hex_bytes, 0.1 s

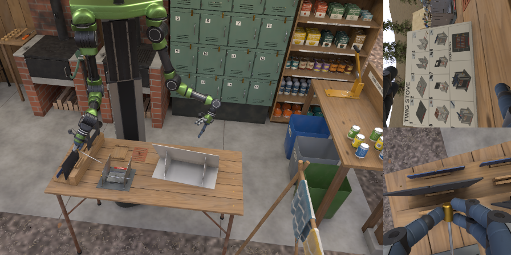R -663 1370 1404, -37 92 10, 27 1 96, 7, tips 0 -11 144, 12 13 146, -12 13 146. L 110 1406 1678, -60 24 -76, 15 97 19, 126, tips 0 75 145, 12 -74 147, -12 -74 147. Base. Camera 1565, 3 64 77, 100 -4 0

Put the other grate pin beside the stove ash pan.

7CF7F986780F81E7B6FFF800800800800800800800800800800800800800800800000800800800800800800800800800800800800
